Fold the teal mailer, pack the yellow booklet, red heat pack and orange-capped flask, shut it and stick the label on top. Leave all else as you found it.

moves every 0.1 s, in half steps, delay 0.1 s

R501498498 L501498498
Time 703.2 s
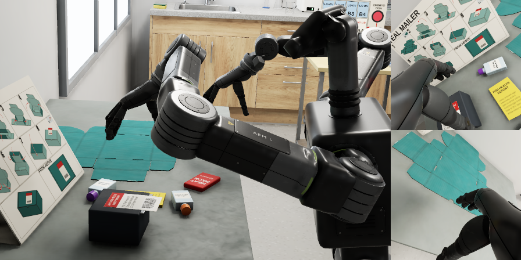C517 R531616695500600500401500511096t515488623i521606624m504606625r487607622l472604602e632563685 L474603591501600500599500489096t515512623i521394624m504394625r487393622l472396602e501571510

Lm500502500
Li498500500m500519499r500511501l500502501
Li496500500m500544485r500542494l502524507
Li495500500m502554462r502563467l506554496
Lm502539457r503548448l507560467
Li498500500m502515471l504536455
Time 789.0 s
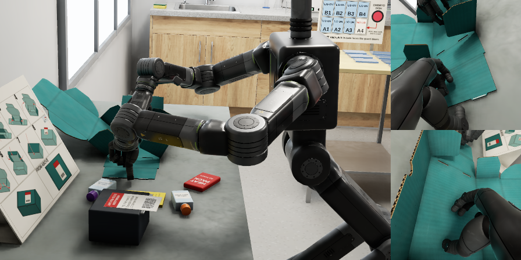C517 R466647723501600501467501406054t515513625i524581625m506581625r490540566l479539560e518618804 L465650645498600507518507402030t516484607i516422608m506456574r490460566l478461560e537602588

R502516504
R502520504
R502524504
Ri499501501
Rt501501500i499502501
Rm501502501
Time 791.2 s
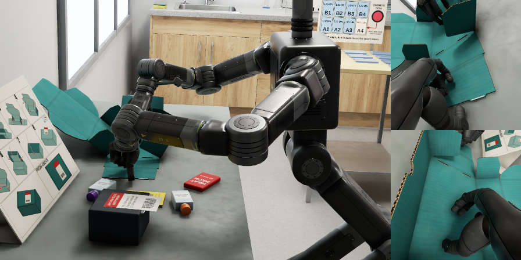C517 R466647723499600500467500406053t515512625i523580626m507581625r490540566l479539560e519619804 L465651646499600507519507402030t516484607i516422608m506456574r490460566l478461560e536603588

hold
L499502502
hold
Rt502504500i500505500
Rm499502501
hold
hold
Ri501505500 L496504499
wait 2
Lt500501501
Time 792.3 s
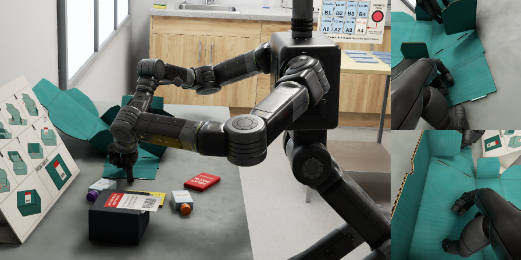C517 R466647723499600500467500406055t515513624i524583625m506581625r490540566l479539560e519619804 L465652646499600507519507402030t516484607i516422608m506456574r490460566l478461560e536603589

Ri500502501 Lt500502501
hold
Rt502504501 L498504503
Ri500502500 L497502508t499502500
Ri500501500 L498502513
L497502518
Ri500501500 L497502518
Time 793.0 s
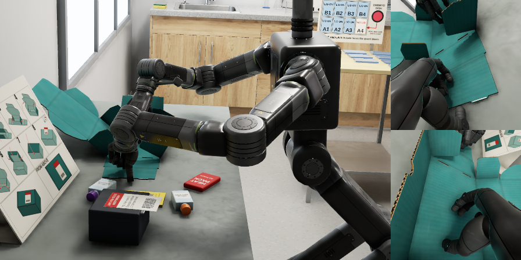C517 R466647722499600500467500406054t515513625i524582626m506581625r490540566l479539560e519619804 L464652647499600507519507402031t516486607i516422608m506456574r490460566l478461560e536603589

Ri500501500m500502501
Rt503504500
Rt503504499 Lt500499500
Ri500501500
Ri500501500 Lt500498500
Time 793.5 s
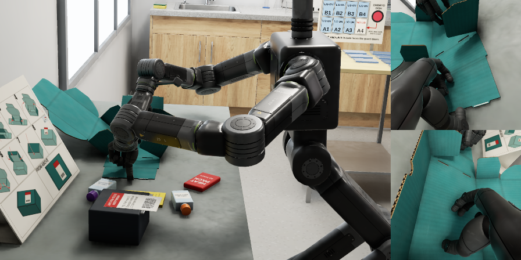C517 R466647722499600500467500406055t515512624i524582625m506580625r490540566l479539560e519619804 L464652649499600506519507402032t516486608i516422608m506456574r490460566l478461560e535603590

Rt503505500i499500500 L499502509t500498499
Ri499500500 L498502513
R504530505t503506500 Lt500498499
Rm500503501 Lt500497499
hold
Rt503507500m501504501 Lt500496499
